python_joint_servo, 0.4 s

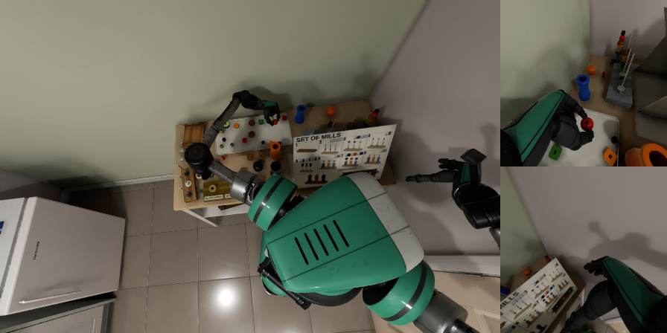R joints 23 133 38 129 130 -65 99, 328 -108 439, 16 52 -84, 87 -47 -13, 96, tips 15 -12 123, 21 106 124, 4 106 125, -13 107 122, -28 104 102. L joints 114 101 -114 95 124 -61 -17, 404 445 113, -15 -48 -86, -98 19 7, 13, tips 15 -26 125, 16 -63 125, 6 -44 68, -9 -41 60, -22 -40 54. Torso joints 275. Base. Camera -104 110 1070, 24 28 -93, 59 -80 -9
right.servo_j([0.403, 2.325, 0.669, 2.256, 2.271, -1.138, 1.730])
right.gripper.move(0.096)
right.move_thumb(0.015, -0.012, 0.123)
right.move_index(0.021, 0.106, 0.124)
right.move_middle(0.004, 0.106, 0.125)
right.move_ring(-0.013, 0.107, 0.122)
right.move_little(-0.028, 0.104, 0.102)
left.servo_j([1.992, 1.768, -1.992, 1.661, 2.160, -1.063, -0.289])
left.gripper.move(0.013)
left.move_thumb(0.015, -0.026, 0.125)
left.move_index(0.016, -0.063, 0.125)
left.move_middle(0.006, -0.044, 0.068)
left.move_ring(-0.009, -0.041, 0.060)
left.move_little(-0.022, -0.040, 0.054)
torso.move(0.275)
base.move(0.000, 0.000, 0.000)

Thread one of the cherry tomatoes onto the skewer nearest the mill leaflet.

left.servo_j([1.970, 1.521, -1.966, 1.625, 2.244, -1.021, -0.217])
left.gripper.move(0.000)
left.move_thumb(0.017, -0.032, 0.124)
left.move_index(0.016, -0.059, 0.124)
left.move_middle(0.006, -0.044, 0.067)
left.move_ring(-0.010, -0.041, 0.060)
left.move_little(-0.021, -0.040, 0.054)
